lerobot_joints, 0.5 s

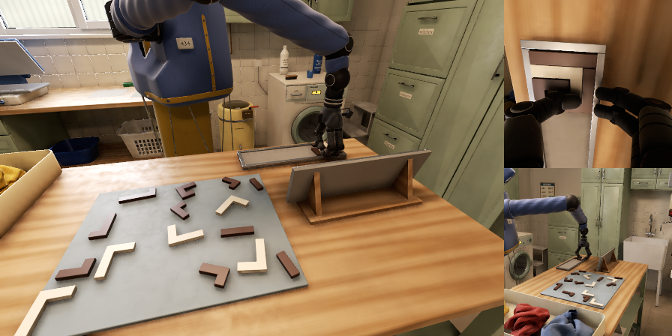R joints 100 -2 -114 85 -67 12 -158, 738 201 27, -1 0 -100, 91 -42 -1, 20, tips 0 -22 159, 15 20 160, -15 20 160. Torso joints 677. Camera 1202 -486 430, -69 51 -52, 60 80 -1
{"j1.pos": 100.1, "j2.pos": -1.8, "j3.pos": -114.2, "j4.pos": 85.1, "j5.pos": -66.6, "j6.pos": 12.3, "j7.pos": -158.1, "grip.pos": 13, "thumb_x.pos": 0.0, "thumb_y.pos": -21.8, "thumb_z.pos": 159.0, "index_x.pos": 15.2, "index_y.pos": 20.2, "index_z.pos": 160.3, "middle_x.pos": -15.2, "middle_y.pos": 20.3, "middle_z.pos": 160.2, "t1.pos": 676.5}

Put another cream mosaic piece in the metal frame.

{"j1.pos": 102.1, "j2.pos": 6.1, "j3.pos": -113.1, "j4.pos": 91.7, "j5.pos": -67.7, "j6.pos": 11.8, "j7.pos": -153.6, "grip.pos": 13, "thumb_x.pos": 0.0, "thumb_y.pos": -22.3, "thumb_z.pos": 159.2, "index_x.pos": 15.2, "index_y.pos": 20.4, "index_z.pos": 160.3, "middle_x.pos": -15.2, "middle_y.pos": 20.4, "middle_z.pos": 160.1, "t1.pos": 676.5}
